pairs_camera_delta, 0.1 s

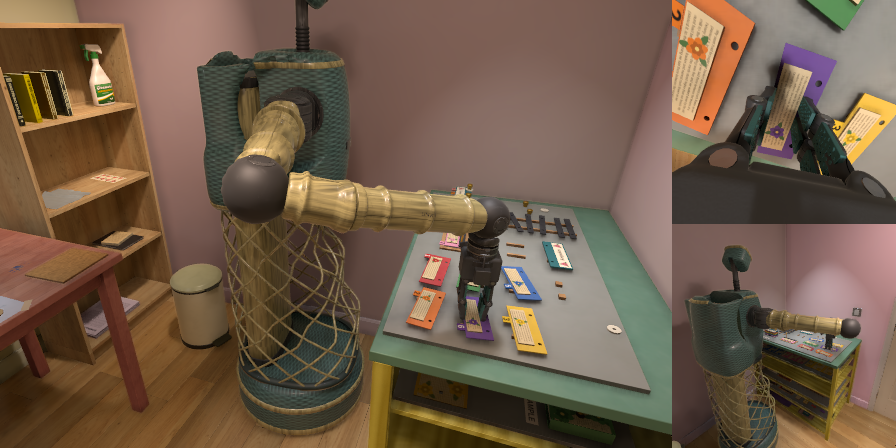R 317 195 964, 0 90 43, 99 7 -15, 31. Base. Camera 632, 0 -90 -43

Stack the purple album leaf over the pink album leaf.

position x=+0 y=-12 z=-6 rotation rx=+0.1 ry=+0.0 rz=-0.1 grip=-10 | base forward=+0 left=+0 turn_left=+0.0
